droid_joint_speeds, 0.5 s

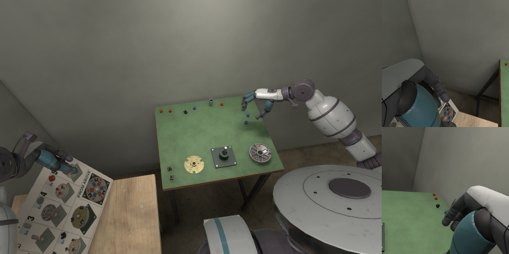R joints 74 46 -37 106 89 -63 -8, 716 -108 154, -6 38 -92, 59 75 28, 57, tips 22 19 153, 30 97 155, 6 97 155. L joints 104 116 -56 111 110 -80 46, 420 630 365, 0 -52 -85, -78 -54 32, 40, tips 22 -28 153, 29 -88 155, 5 -88 155. Torso joints 427. Base. Camera 45 285 1029, 58 -8 -81, -13 -99 0

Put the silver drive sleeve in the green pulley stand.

[0.37, -0.48, -0.29, -0.60, -0.18, -0.22, -0.49, 0.63, 0.000, 0.009, -0.001, 0.000, -0.012, -0.001, 0.000, -0.005, 0.000, 0.10, -0.14, -0.13, 0.34, 0.05, 0.30, -0.36, 0.66, 0.000, 0.000, 0.000, 0.000, 0.000, 0.000, 0.000, 0.000, 0.000, -0.001, 0.000, 0.000, 0.000]
